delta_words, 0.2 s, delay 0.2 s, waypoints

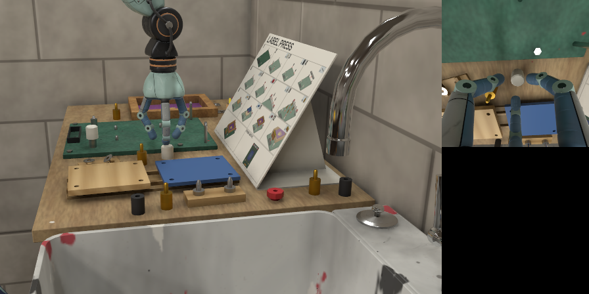R -127 336 1139, -1 100 0, 94 0 -35, 42, tips 0 -29 147, 26 14 146, -25 15 146. Base. Camera 391, 0 30 95, 100 -1 0

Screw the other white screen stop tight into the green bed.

R right 6 down 4 near 2 ccw 3 open 1t500500500i500500500m500500500
